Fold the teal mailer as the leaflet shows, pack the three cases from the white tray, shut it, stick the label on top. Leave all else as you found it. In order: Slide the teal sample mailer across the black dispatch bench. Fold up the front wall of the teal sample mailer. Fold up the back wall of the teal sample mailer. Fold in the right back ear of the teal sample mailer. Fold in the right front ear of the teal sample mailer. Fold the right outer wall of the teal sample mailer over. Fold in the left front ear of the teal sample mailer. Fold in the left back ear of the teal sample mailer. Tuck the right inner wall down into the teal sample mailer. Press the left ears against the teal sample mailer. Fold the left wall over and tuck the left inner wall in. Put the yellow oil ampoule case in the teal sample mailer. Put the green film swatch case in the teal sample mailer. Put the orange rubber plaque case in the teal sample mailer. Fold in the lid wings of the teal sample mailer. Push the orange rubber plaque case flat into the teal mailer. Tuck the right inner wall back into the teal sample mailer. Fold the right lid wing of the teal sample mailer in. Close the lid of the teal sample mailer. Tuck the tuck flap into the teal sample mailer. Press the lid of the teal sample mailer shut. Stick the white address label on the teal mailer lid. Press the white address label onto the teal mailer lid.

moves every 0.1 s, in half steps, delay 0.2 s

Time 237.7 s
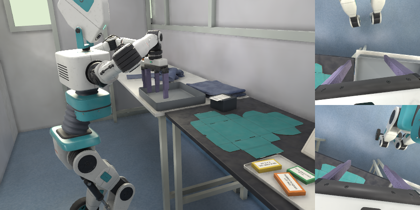C520 R491597559500600500443500582128e467540488 L480616652500600500443500582128e421545698

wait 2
R501500502503504501500
R504502505505510502500
R507504508510516505500
R509504514514520508500
R513504517516526509500e506532493
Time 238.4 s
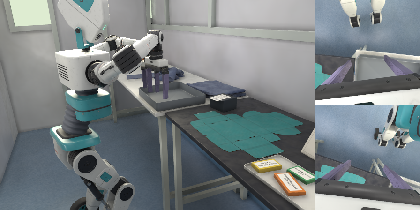C520 R491597559499600502446498584128e467541488 L480616652500600500443500582128e421545698

R514506520517530513500e511540494
R518506525518534515500e513542495
R518508532520536518500e517544500
R520508537520538520500e520550503
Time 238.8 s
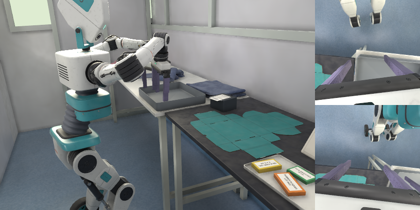C520 R494598564492598517467482593128e469548486 L480616652500600500443500582128e421545698

R522508543519538523500e527550509
R522510549516538526500e533546515
R523510556513538529500e536544523
R522508560511536530500e540542528
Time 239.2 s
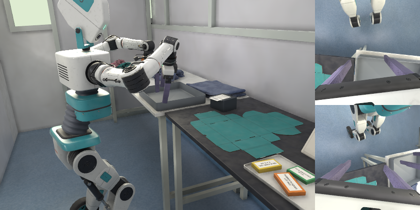C520 R499600572483592534499465594128e473559487 L480616652500600500443500583128e421545698

R519508563507534531500e542532534 Le499498498
R518508566502532529500e546520538
R521504573498534530500e550512548
R519506570495530527500e548502549
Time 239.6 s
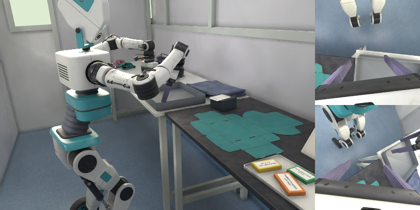C520 R503602585474585546531463587128e482568493 L480616652500600500443500582128e421545698

R516506562491528522500e541494547
R517502558488526519500e539486548
R517504553485526516500e534476547 Le498498501
R519504546485524512500e529472543 Le498502501
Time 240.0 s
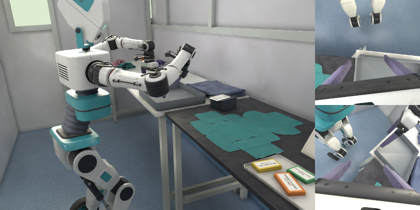C520 R507603598468581548555475580128e492569504 L480616652500600500443500582128e421545698

R521500539484524508500e520470537
R521500533485524506500e518466536
R520500527486520503500e514470531
R520498518488518502500e509470524
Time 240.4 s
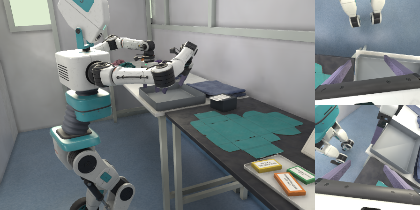C520 R512603610468584543572492569128e499563514 L480616652500600500443500583128e421545698

R516498513489516500500e504474518
R514498510491512499500e503480514
R511498507496508500500
R506498504497506499500
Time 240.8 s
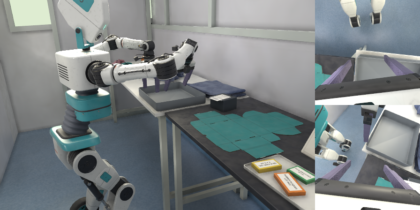C520 R516603614472588539581499559128e501557520 L480616652500600500443500582128e421545698

hold
R500500500500500500500
hold
hold
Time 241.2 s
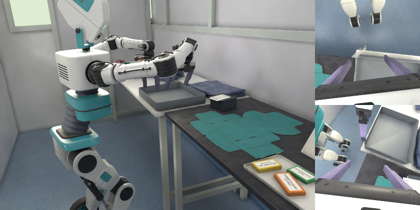C520 R517603614474588539583500556128e502555522 L480616652500600500443500583128e421545698

hold
B500500496
B500500488
B500500480
B500500473
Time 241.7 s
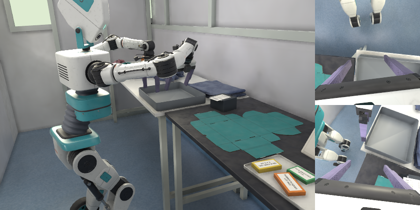C520 R517603613474588539583500556128e501555521 L481616651500600500444500583128e421545698

B500500466
L501500497 B500500459
R499500498 B500500452
B500500446
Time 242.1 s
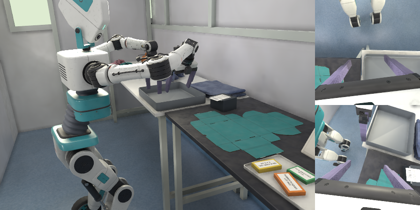C520 R518603601478588541588500548128e495555512 L486616642500600500452500588128e429545694

B500500441
B500500436
R499500498 B500500431
B500500427
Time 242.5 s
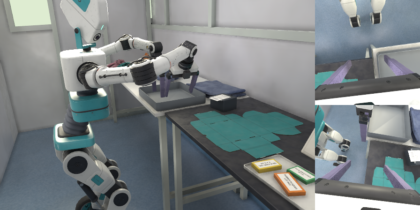C520 R517603579485588544595500532128e480555496 L492616624500600500468500595128e445545686

B500500424
R500500500 B500500421
B500500419
B500500418
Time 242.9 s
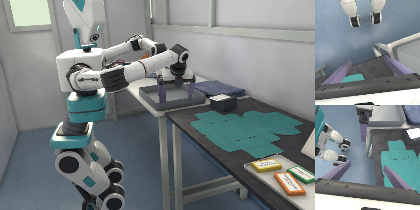C520 R510603549495588547600500510128e456555477 L497616600500600500490500599128e464545671

B500500418
R500500500 B500500418
B500500419
B500500421
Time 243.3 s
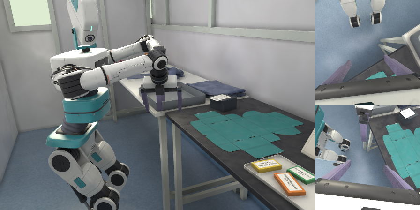C520 R495603520507588546599500485128e425555464 L494616572500600500515500599128e481545649

B500500423
B500500426
B500500431
B500500435
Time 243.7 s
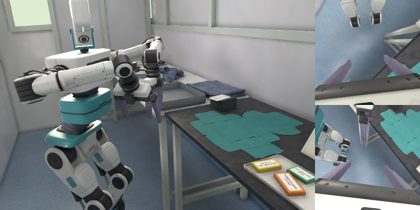C520 R474603496518588543592500461128e392555458 L486616547500600500538500592128e491545624

B500500440
B500500445
B500500451
R503500501 B500500458
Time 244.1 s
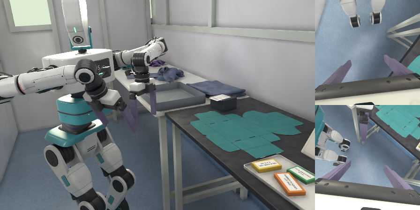C520 R453603481526588539583500444128e364555460 L475616528500600500556500583128e495545603

B500500465
B500500472
B500500479
L501500502 B500500487
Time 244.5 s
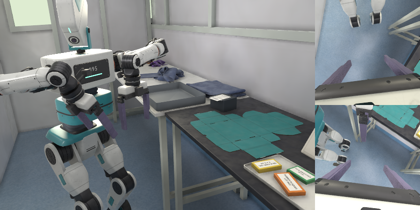C520 R439603473531588535576500435128e347555464 L466616518500600500565500576128e495545588

R503500501 L503500501 B500500494
L503500501 B504500499
B513500500
B523500500
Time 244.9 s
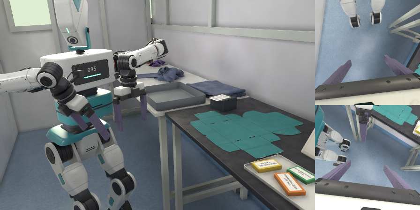C520 R435603472532588534573500432128e341555466 L464616515500600500568500573128e495545584

B533500499
B541500499
B549500499
B555500499
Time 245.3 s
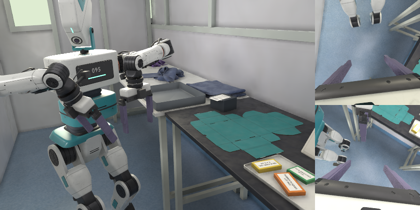C520 R443603464532588534573500432128e348555460 L472615508500600500568500573128e502545578

B561500499
B564500499
B567500499
B567500499
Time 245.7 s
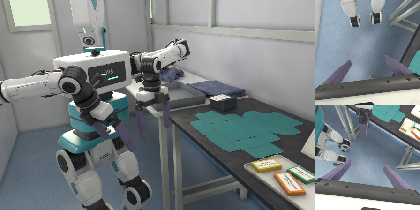C520 R462603447532588534573500432128e365555444 L490615491500600500568500573128e519545561

B567500498
B565500498
B562500499
B557500499
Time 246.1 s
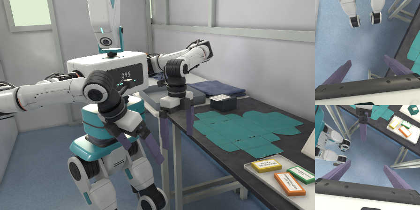C520 R483603426532588534573500431128e386555424 L512616470500600500568500573128e541545541

B550500499
B543500499
B535500499
B526500500
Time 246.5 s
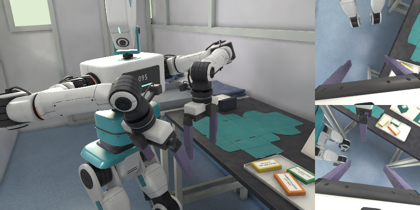C520 R500603410532588534573500431128e405555406 L529616453500600500569500573128e559545523

B517500500
hold
B501500504
B499500512
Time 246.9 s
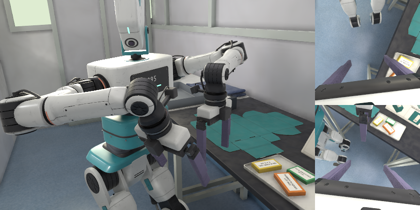C520 R508603402532588534572500431128e413555398 L536616446500600500569500573128e568545514

B500500522
B501500532
B501500540
L501500502 B500500548
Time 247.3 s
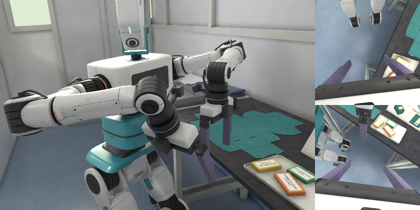C520 R513603405531588536576500435128e418555396 L540616450500600500565500576128e569545518

R501500502 L501500502 B500500555
R503500501 B500500562
R503500501 B500500568
B500500572
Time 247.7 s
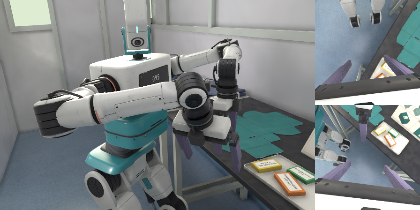C520 R528603413526588539584500445128e437555392 L549616461500600500555500584128e569545534

L501500502 B500500576
B500500578
B500499580
B500499580
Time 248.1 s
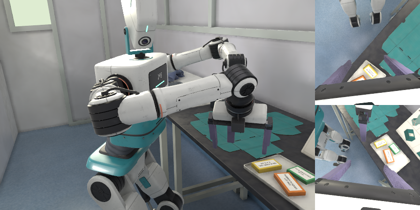C520 R554603434515588544595500468128e467555390 L562616485500600500532500595128e565545557

R500500500 B500500579
B500501577
B500500574
B500500569
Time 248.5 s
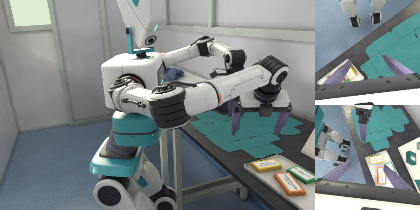C520 R572603456505588547599500489128e500555396 L569616508500600500511500599128e554545582

B500500563
B500500558
B500500551
R499500498 B500500543
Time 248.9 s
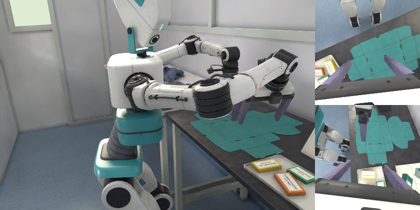C520 R585603484494588546599500512128e527555407 L570616534500600500488500599128e540545601

B500500534
L501500497 B500500525
R499500498 B500500516
R500500496 L499500498 B500500507
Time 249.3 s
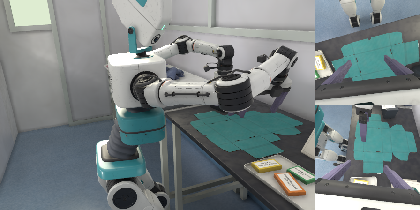C520 R589603499489588545597500523128e542555417 L568616547500600500477500597128e529545611

hold
hold
hold
hold
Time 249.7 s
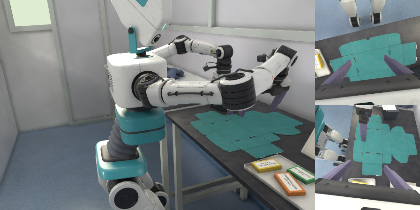C520 R590603502488588545597500526128e545555419 L567616549500600500474500596128e526545612

R502508516 L487504500499486498494
R504518535500498500496 L474508499499470496488
R505522543 L472510500496464495500
R506520540500500500493 L471510498496464495483
R506522538500500500500 L471510498496464495500
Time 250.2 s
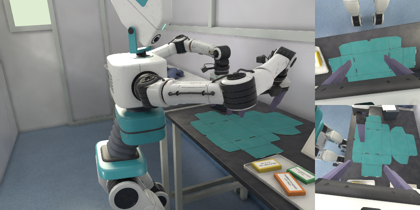C520 R590605505487588545596500527128e547555421 L565617549502600500463501593128e525544614

R506520540500498500490 L470510498499466496494
R506520540 L470510500499466496500
R504522541 L472510500496464495495
R504520539 L472508500496464495500
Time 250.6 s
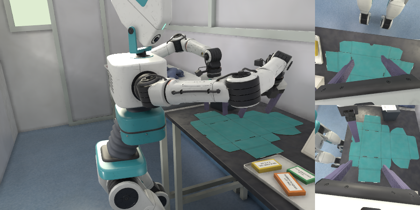C520 R591609514487588545596501528118e552556428 L558619549506600498440505580105e523543618

R506520540501498497496 L472508500497466497494
R506522540 L470510500497466497500e492486503
R506520540 L470510500499464496494e492482501
R506520538500500500500 L470510500498464494500e494484496
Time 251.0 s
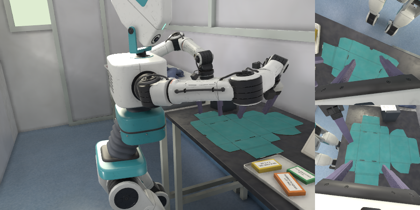C520 R593614523487588545596500529114e556557434 L552621549510599498421509560094e521541620

R504522539500498500495 L471510498496466495495
R506520540 L472510500497466497500
R506520540e512498534 L470510500497464497494
R506520538500500500500e513504536 L470510500499464496500
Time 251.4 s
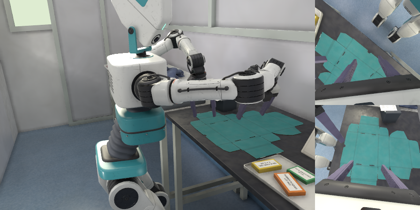C520 R594619532486588545596500530109e559559441 L546623549515599499408514537083e520537620

R506520540500498500496e511508534 L470508500498466494494
R504522541 L470510500496466495500
R506520540 L471510502497464497495
R506520540 L470510500499464496500
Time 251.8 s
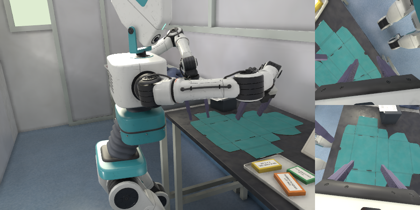C520 R595623541485588544595501531105e562560449 L539625549518598502402518511071e520535618

R506520538502498499495 L470510500498466494494
R506520538 L470510500496466495500
R506520538 L473508501497466497500
R503512525499500498500 L483504500499480498500
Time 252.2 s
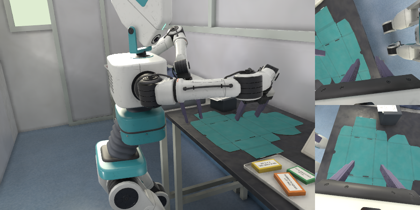C520 R596627549485588544595501531100e564563458 L533627549520598505403521487060e520533615

L496502500500494500500
hold
L500500500
R501506502
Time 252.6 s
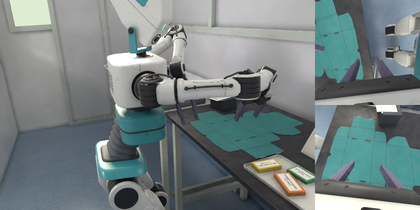C520 R597630555485588544595500532100e565564463 L529629549522597507408523469060e521532613

R503536508500498500500 L500508500e500496496
R504568511500496500500 L500514500
R504574511 L500518500500498500500
R503560509500498500500 L498518501
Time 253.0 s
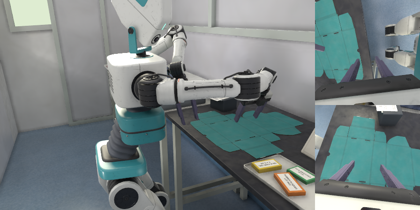C520 R597631555485588544595500532100e565566464 L529629549521597507408522469060e521532612

R501542504 L498516501
R496530500 L500518500
R473518491 L500520500
R446520480 L501520502
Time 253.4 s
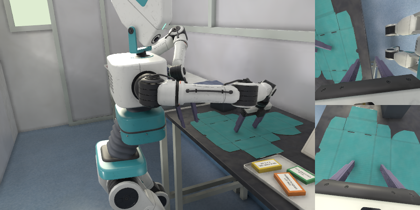C520 R598646558484588544594500534100e565573468 L529633549521597507408522468060e522533611

R431520474 L499520503500498500500
R428520473 L500522500
R426520474e492490456 L501522502
R426520472e493486458 L501520502
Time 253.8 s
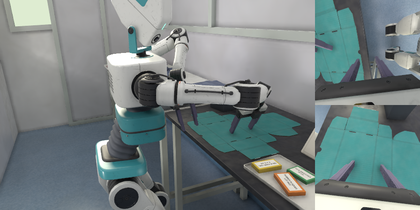C520 R590646555484588545594500533099e565572460 L529637550521597507408522468060e524536610

R428520471 L500520500
R430520472 L500520500500498500500
R451520482
L500504500
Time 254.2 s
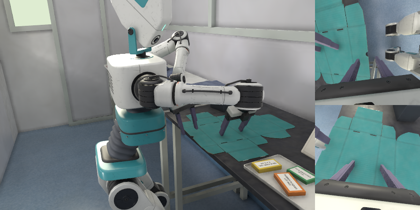C520 R577646550484588545594500533099e563569451 L528642550521597507408522467060e525539609

hold
hold
L501522508500506500500
L503540514500510500500
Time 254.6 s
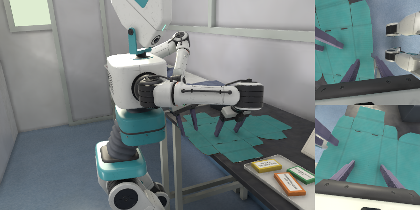C520 R572646548484588545594500534100e562568448 L528644550521597508409523466060e526540608

L511526513
L518502508500502500500
L515482505
L512468504497500499490
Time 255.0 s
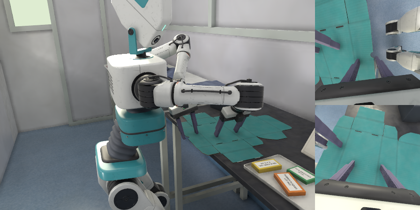C520 R572646548484588545594500534100e562568448 L529649552521597507407522470060e526543610

L515456505490500497500
L517448506482500498480
L524450508472500500500
L534454511466500500483e434504603
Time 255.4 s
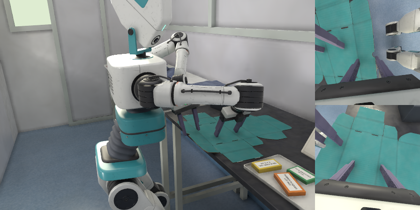C520 R572646548484588545594500534100e562568448 L531643552521598503407521471061e523540615

L539466513465502504500
L539474513464504507493
L542484515464506507500
L539496520463506505494
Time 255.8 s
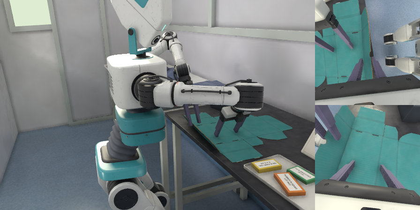C520 R572646548484588545594500533099e562568448 L536634554518596480406511468034e510541636

L514518539463502497500
L490540559464500490491
L473546561464500488500
R492516495 L476542549466500489500
